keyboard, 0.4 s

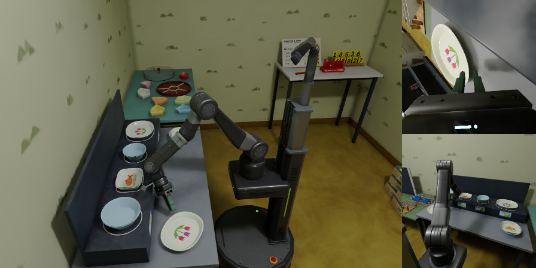R -150 1004 922, 39 77 -50, -48 63 60, 18. Base. Camera 1055, -1 54 84, 100 1 0

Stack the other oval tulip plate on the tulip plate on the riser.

> d7 f14 s10
